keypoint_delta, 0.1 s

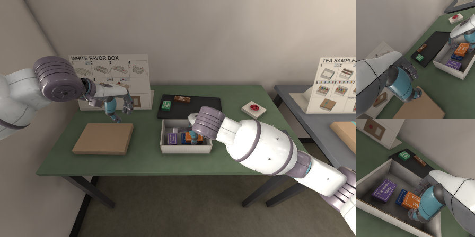R 72 560 411, 0 100 0, 0 0 100, 44, tips 22 25 153, 30 89 155, 6 90 155. L -221 417 411, 0 100 1, -44 1 -90, 31, tips 21 -33 153, 30 -84 154, 6 -84 155. Base. Head 0 47. Camera 1384, 0 73 68, 100 0 0

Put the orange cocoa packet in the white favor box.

R500511500500500496500500505t500500500i500501500m500501500 L500500500498500496502500504t500500500i499500500m500500500 B500500500
